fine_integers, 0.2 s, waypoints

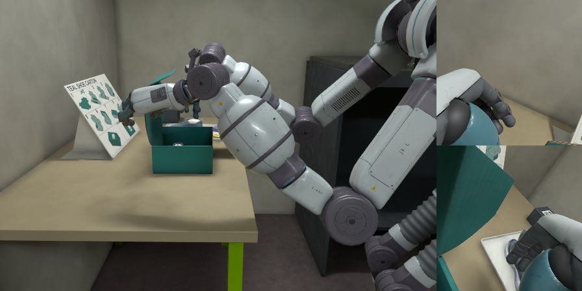R 839 -253 927, 5 -3 -100, 71 -70 6, 78, tips 21 9 153, 30 107 155, 6 107 155. L 845 191 1004, 49 -66 -57, -80 -60 0, 44, tips 22 -26 153, 30 -90 155, 5 -91 155. Base. Camera 441 1116 1217, 19 -94 -29, -98 -20 1
83919,-25332,92668,28547,11991,585,7787,2097,870,15309,2962,10703,15463,573,10692,15484,84479,19088,100375,22088,-11067,11465,4437,2158,-2558,15335,3007,-9012,15512,544,-9058,15484,0,0,0

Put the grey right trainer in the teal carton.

84672,-28638,92802,29470,9560,350,7784,2106,842,15307,2957,10709,15461,577,10713,15487,84476,19082,100378,22088,-11098,11468,4453,2168,-2542,15336,3011,-9007,15514,614,-9018,15476,13,7,2
